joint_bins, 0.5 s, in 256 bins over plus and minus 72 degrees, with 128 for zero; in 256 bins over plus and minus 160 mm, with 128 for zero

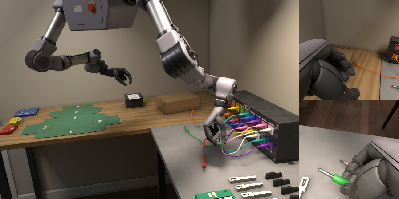R joints -31 37 101 42 -93 -108, 108 -496 110, -14 -48 -86, -54 77 -34, 6, tips 14 35 124, 21 56 125, 5 55 125, -12 43 56, -28 40 51. L joints -43 5 135 52 -46 -11, 258 131 253, 11 -66 -75, -97 8 -21, 22, tips 15 -28 124, 22 -65 125, 5 -66 125, -11 -40 66, -27 -38 59. Torso joints 685. Base. Camera -804 -907 596, 73 61 -29, 62 -78 -6

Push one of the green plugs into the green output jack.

136 119 135 104 123 207 0 128 128 128 128 128 128 128 128 128 128 128 128 128 128 128 128 128 128 128 128 128 59 128 128 128 128 128 128 128 128 128 128 128 128 128 128 128 128 128 128 128
